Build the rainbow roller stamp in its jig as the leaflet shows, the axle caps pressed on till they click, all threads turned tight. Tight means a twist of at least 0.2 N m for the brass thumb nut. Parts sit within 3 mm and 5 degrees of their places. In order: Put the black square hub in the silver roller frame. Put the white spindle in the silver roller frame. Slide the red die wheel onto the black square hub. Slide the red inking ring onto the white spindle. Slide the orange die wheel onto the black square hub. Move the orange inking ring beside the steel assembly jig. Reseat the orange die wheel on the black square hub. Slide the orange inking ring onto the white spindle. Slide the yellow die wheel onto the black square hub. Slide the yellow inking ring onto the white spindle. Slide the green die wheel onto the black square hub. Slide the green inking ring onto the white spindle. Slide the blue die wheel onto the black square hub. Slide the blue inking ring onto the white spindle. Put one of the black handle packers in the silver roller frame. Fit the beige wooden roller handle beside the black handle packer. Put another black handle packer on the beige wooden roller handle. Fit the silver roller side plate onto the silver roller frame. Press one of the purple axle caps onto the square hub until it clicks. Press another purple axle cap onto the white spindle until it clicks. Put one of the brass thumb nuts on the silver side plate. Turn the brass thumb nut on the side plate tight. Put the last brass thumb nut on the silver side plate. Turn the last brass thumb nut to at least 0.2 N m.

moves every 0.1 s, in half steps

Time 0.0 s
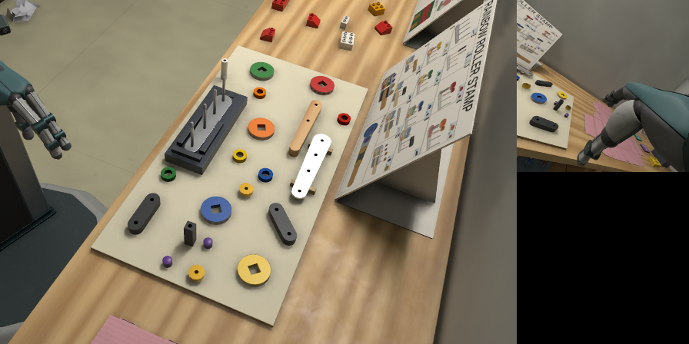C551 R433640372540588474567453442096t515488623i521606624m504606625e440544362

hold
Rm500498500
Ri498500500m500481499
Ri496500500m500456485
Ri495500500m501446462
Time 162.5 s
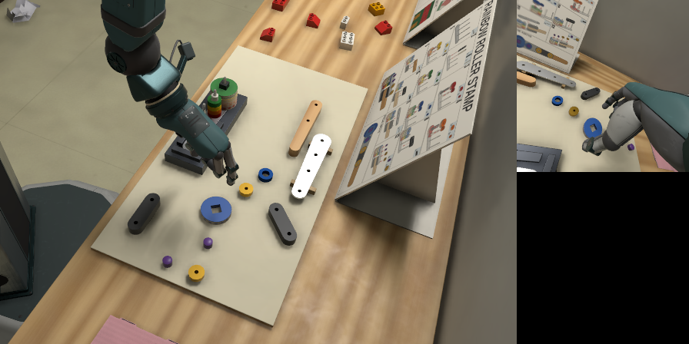C551 R494664382512598514573500432048t515504625i515589625m506544574e467523392

R498546435504522495500
R498554458501514496500
R496548477
R497536490
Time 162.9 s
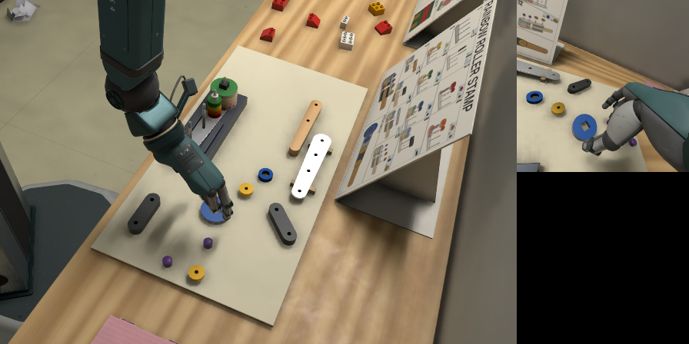C551 R494674374516598514567500426048t515504625i515589625m506544574e466534385

R497518497500500500500
hold
hold
R500500500
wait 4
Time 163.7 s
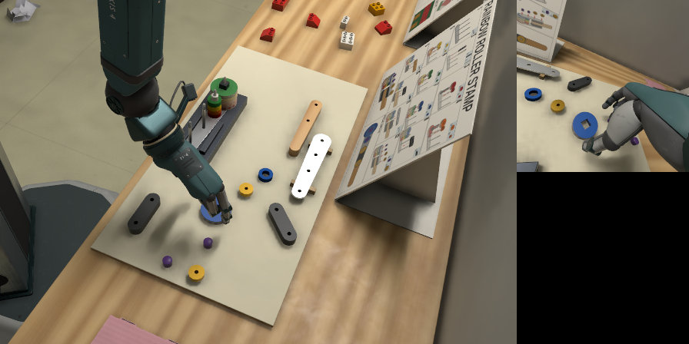C551 R494675374516598514567500426048t515504625i515589625m506544574e466537384

R504508501
R507516505500498500500
R509526510500496500500
R511532511500496500500t500504500i500495500
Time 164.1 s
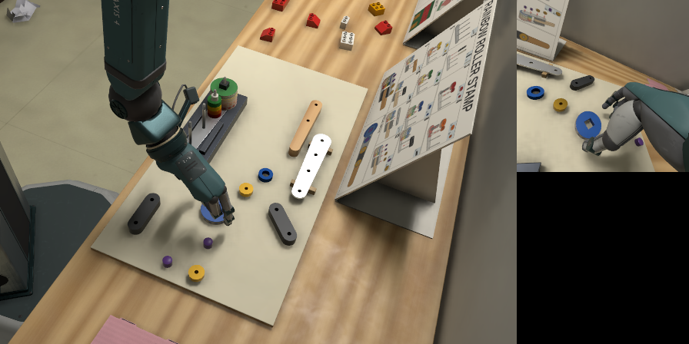C551 R495679375515598514568500427048t515504625i515589625m506544574e467540385

R509530510500496500500
R508520507t500504500i500495500
R503510503t500504500i500495500
Rt500504500i500495500
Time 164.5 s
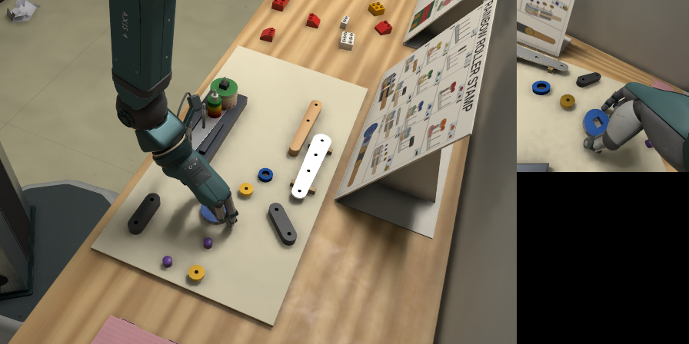C551 R497683377515598514569500428040t515508625i515583625m506544574e468545387

R500500500i500495500
Rt500504500i500495500
Ri500495500
Rt500502500i500498500
Rt500506499i500494499m500500498
Rt500510499i501490499m500500497
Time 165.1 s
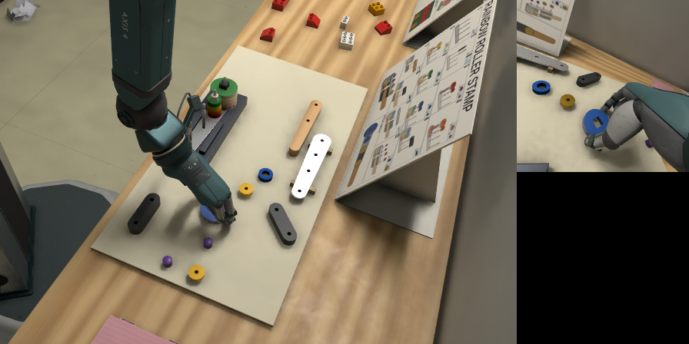C551 R497683377515598514569500428035t515511624i515578625m506544574e468545387

Rm500500497
Rt500512499i501489499m500500497
Rt501512499m500500497
Rm500500497
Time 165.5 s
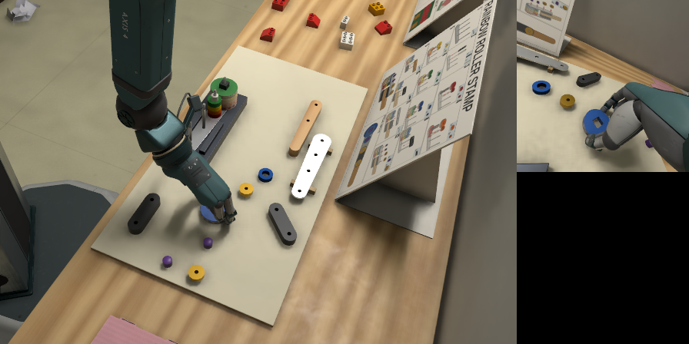C551 R497683377515598514569500428033t515512624i515577625m506544569e468545387

hold
Ri501489498m500500497
R500500500499498502500
R502500501495490507500m500500497
R502500501490480509500
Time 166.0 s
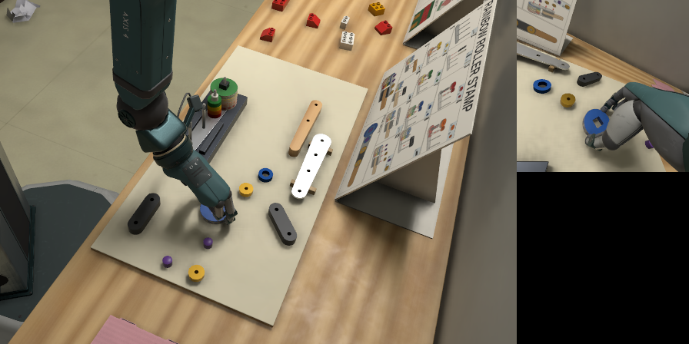C551 R497684377513598513571500430033t515512624i515577625m506544565e468544387

R503498503487474512500m500501498
R503498503484472513500t501509499i501492499
R504500501485472511500t500503500i500497500m500500501
R504500501485476509500t500499500i500501500
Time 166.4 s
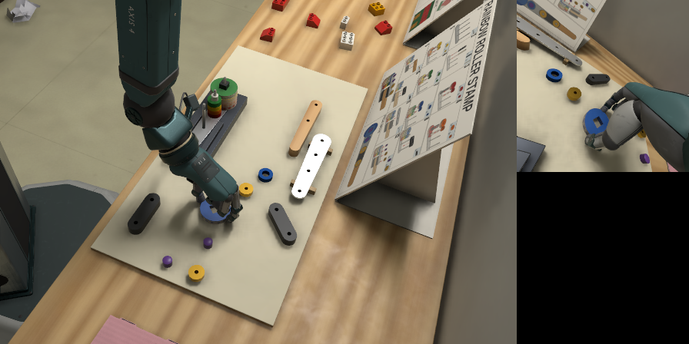C551 R497684377502600504584500445034t515512624i515578625m506545564e468543388

R501500503491484505500t500497500i500503500
Rt500495500i500505500
Rt500495500i500507500m500499504
Rt500499500i500504500m500500506
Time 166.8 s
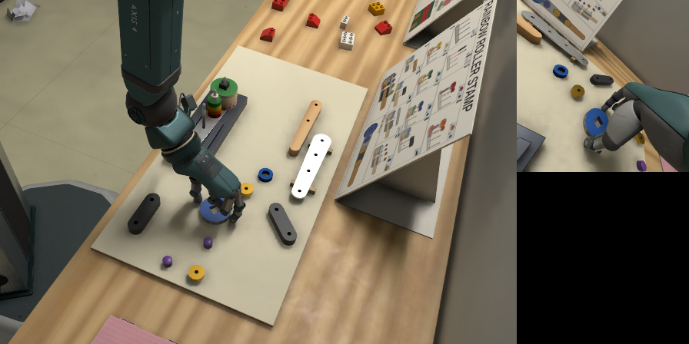C551 R497684377500600500587500451041t515507624i515583625m506544566e469543388

Rm500500506
Rm500500505
hold
Rm500500502
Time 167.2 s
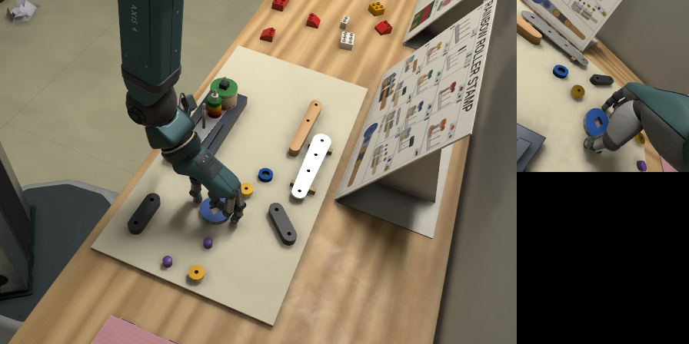C551 R497684377500600500587500451041t515508624i515585625m506543573e469543388

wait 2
Rt500505500i501495500
R498498499
Rt500505500i500495500
Rt500504500i500495500
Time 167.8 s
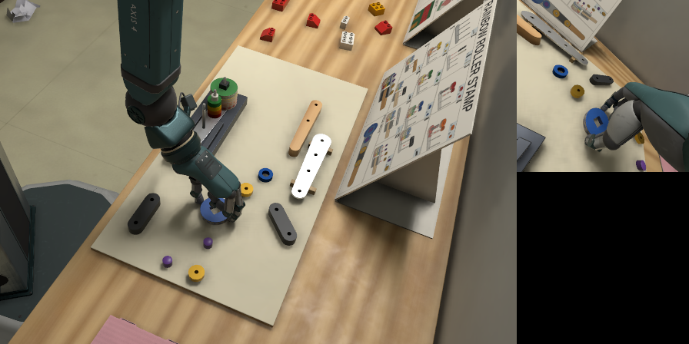C551 R497683377500600500587500451035t515512624i515581625m506543574e469542388

Rt500499500i500499500
Rt500504500i500496500m500500499
Rt501509499i501492499m500500497
Rt501511499i501490499
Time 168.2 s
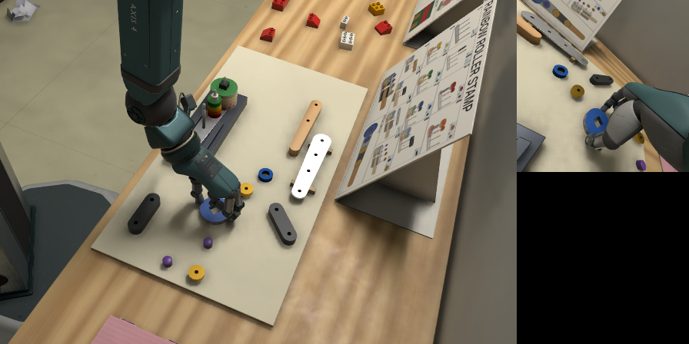C551 R497683377500600500587500451033t515513624i515579625m506544572e469542388

Rm500500497
Rt500511499i500489499m500500497
Rm500500497
Ri501489499m500500497
R500494500
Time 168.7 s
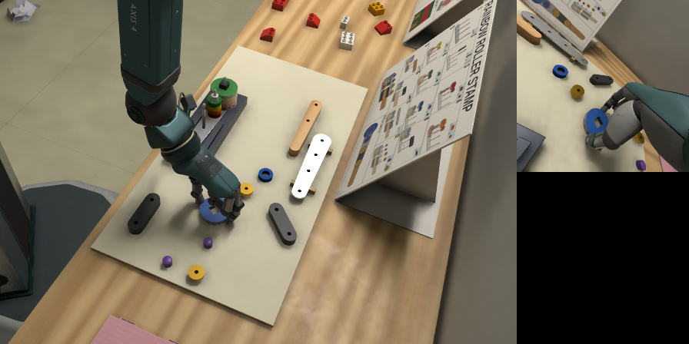C551 R497683377500600500587500451033t515513624i515578625m506544568e469542388

R500484500m500500497
R499466502
R499446504m500500497
R499438519502496501500
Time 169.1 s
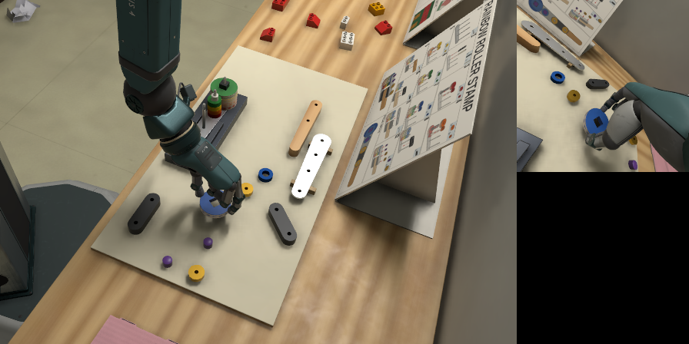C551 R497676377500600500587500451033t515513624i515578625m506544565e468535389

R499442545502490501500
R501452572500484500500m500501499
R501464589500480500500
R500472597502478501500
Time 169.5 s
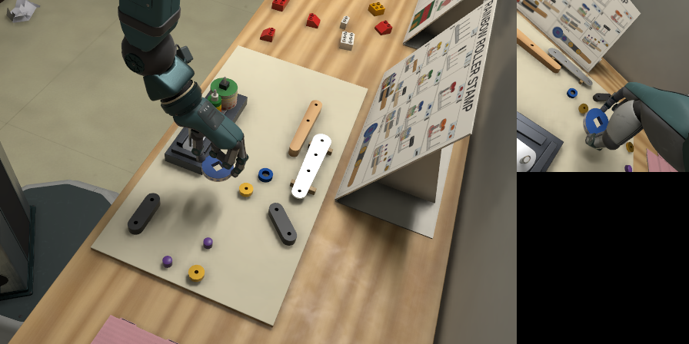C551 R497666391500600500592500461033t515513624i515578625m506544563e471525398

R500474601502478501500
R502472602503476499500
R501472604502474501500
R501472604502474501500
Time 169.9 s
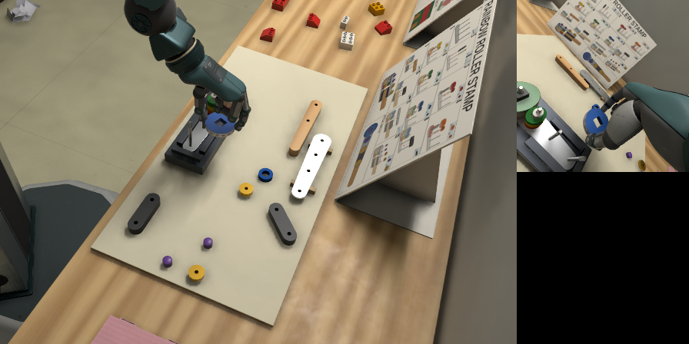C551 R497660411499600501597501478033t515513624i515578625m506545563e474519413

R501472604503474499500
R499474603503474499500
R500476601502474501500
R499490588502478501500
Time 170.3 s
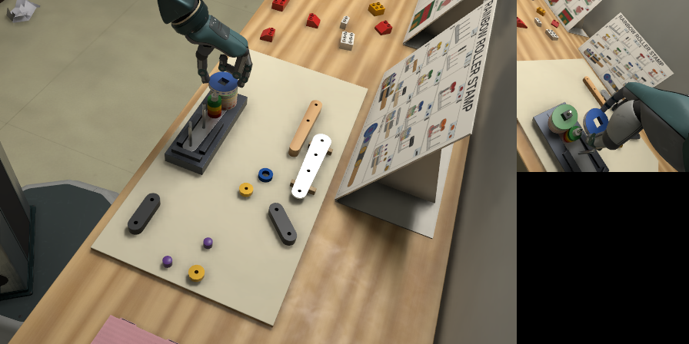C551 R497654433499600501600501497033t515513624i515578625m506545563e474513429

R500508569502484501500
R499522545502490501500
R500526522501494498500
R499520508
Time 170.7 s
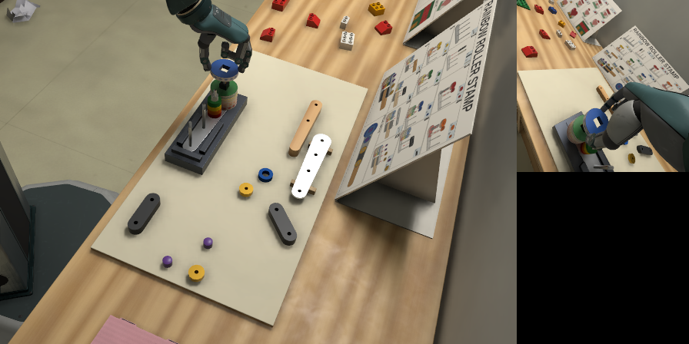C551 R496658442499600502600501506033t515513624i515578625m506545563e475517436

R501510503500500500500
hold
hold
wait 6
R500502500
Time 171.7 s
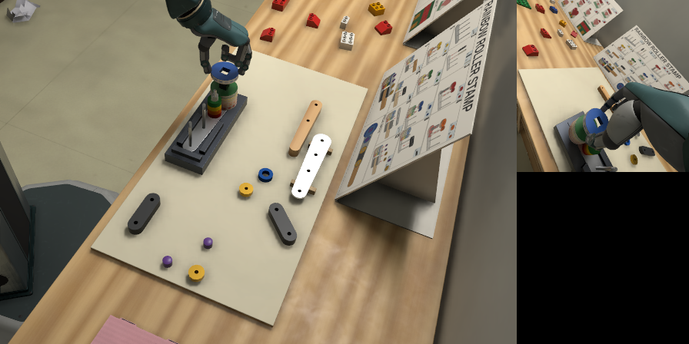C551 R497659443499600502600501506033t515513624i515578625m506545563e475518437

R500506500
R500508500
R500510500
R500512500
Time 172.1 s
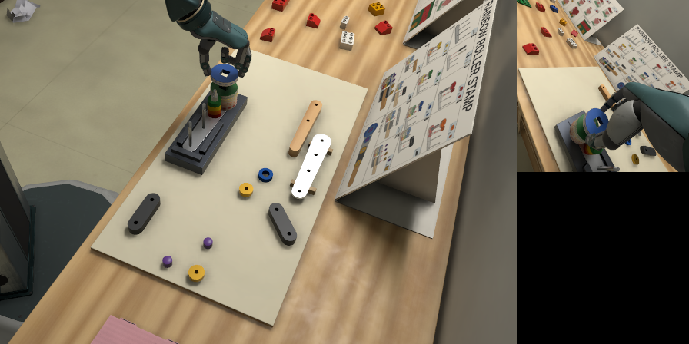C551 R497660443499600502600501506033t515513624i515578625m506545563e476520437

R499512502
R499510502t502511499
R500510500
R500510500
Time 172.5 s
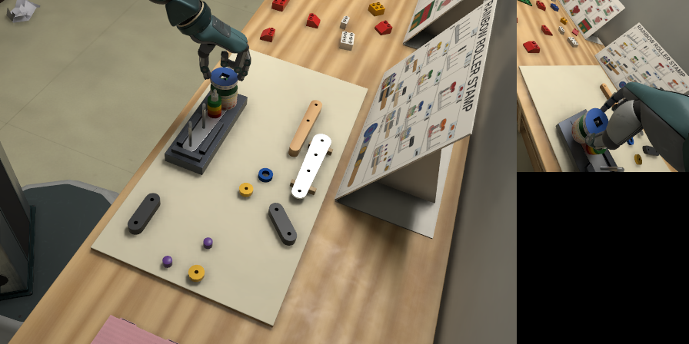C551 R497663443499600502600501506033t516513624i515578625m506545563e476522437

R500512500
R500512500
R500510500
R500512500
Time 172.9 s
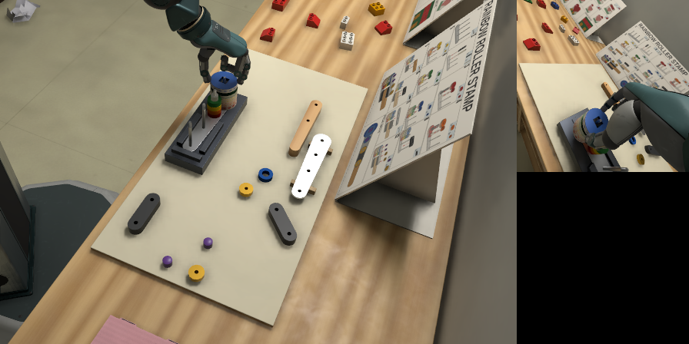C551 R497665443499600502600501506033t516513624i515578625m506545563e477525437

R500510500
R500506500
hold
hold
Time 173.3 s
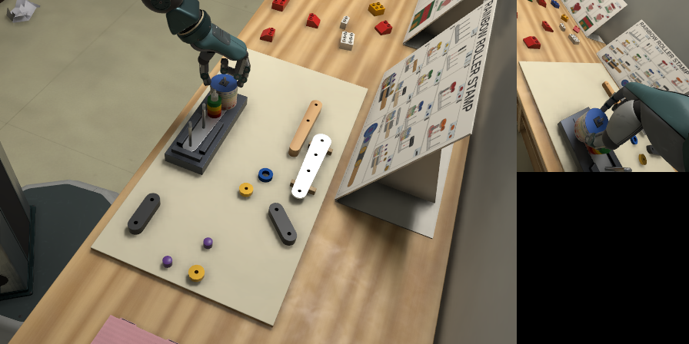C551 R497667443499600502600501506033t516513624i515578625m506545563e477526437

R500500500t500509499i501492499
Rt500503500i500497500
Rt500499500i500501500
Rt500497500i500503500
Rt500495500i500505500
Rt500493500i500507500m500499505
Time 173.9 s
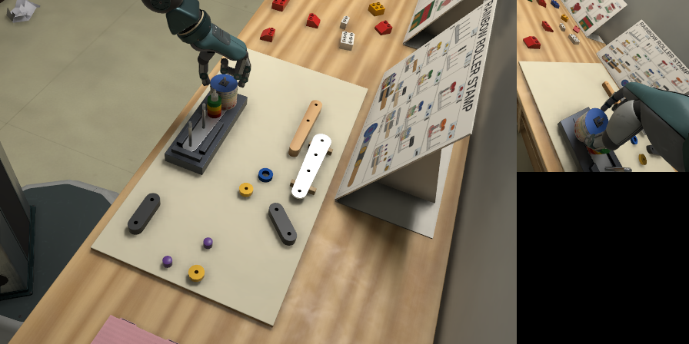C551 R497667443499600502600501506038t516510624i515582625m506545563e477526437

Rt500496500i500505500m500498507
Rm500499507
Rt500501500m500500506
Rt499501500m500501504
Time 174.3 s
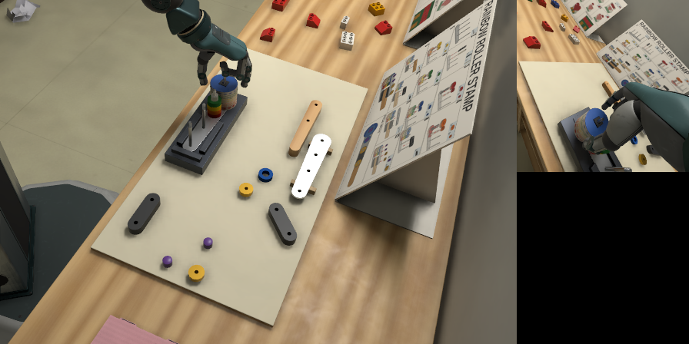C551 R497667443499600502600501506044t516506624i515587625m506543571e477526437

Rm500501503
hold
Rm500500501
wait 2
R500488500
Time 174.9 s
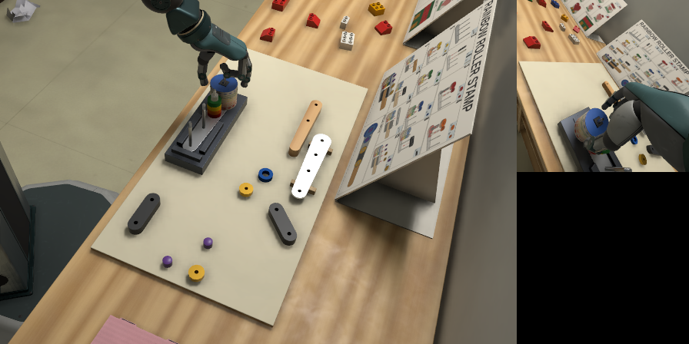C551 R497667443499600502600501506043t515507624i515587625m506544574e477526437

R500474500
R501454498
R503444493500502500500t500506500i500494500
R512462475500508500500t500501500i500498500
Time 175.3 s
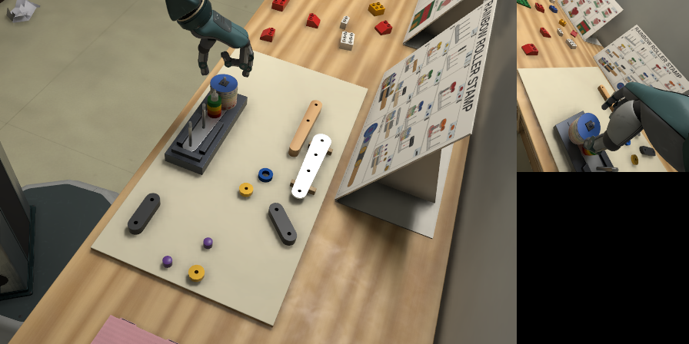C551 R497658442500600502600500505041t515508624i515585625m506544574e475518436

R522488455500512500500t500505500i500495500m500500499
R535514434500516500500t500504500i500495500m500499500
R540534417499520502500m500500501
R543542410498520499500t500503500i500495500m500500501
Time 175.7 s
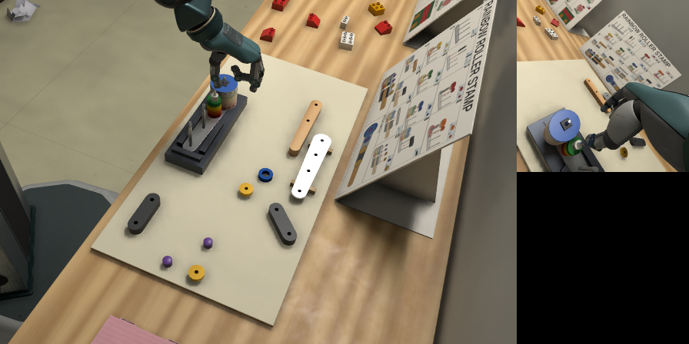C551 R504660429499600502600501493033t515513624i515579625m506543574e476519427

R544544408498520499500t500503500i500496500
R544544408498520499500t500504500
R544542408498518499500t501500500i500499500
R540540412498516499500t500504499i500495499m500500499
